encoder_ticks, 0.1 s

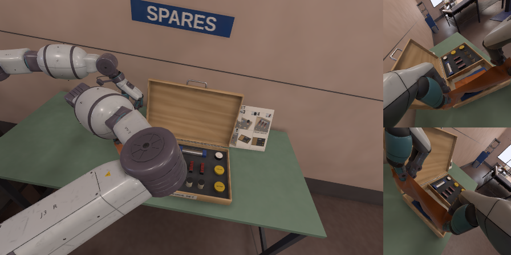R joints 137 29 -106 114 83 -97 132, 652 -39 288, -9 11 -99, 64 -76 -14, 0, tips 21 51 154, 30 64 155, 8 60 154. L joints 125 33 -96 83 105 -60 -12, 825 41 309, -5 8 -100, -50 86 9, 0, tips 18 -51 153, 31 -61 154, 4 -60 154. Torso joints 457. Base. Camera 296 -562 928, 67 31 -67, 52 -84 13
3604,2375,840,3343,2994,944,3547,0,21,51,154,30,64,155,8,60,154,3476,2428,960,2992,3241,1368,1910,0,18,-51,153,31,-61,154,4,-60,154,457,0,0,2048

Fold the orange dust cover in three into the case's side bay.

3599,2364,829,3345,2988,954,3563,0,27,92,134,28,36,142,7,48,148,3473,2439,947,3006,3239,1385,1909,0,27,-90,134,28,-35,141,7,-49,148,455,0,0,2048
